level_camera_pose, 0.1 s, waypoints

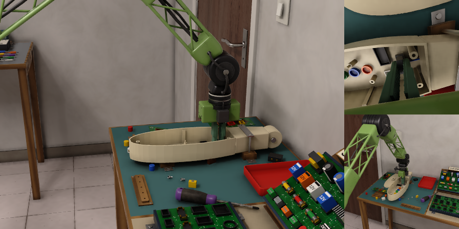R 136 585 1259, 0 100 -1, 98 0 20, 9. Base. Camera 1414, 0 36 93, 100 0 0
R534646565500600499598500520009 B500500500

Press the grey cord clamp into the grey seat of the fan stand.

R534649565500600499598500520000
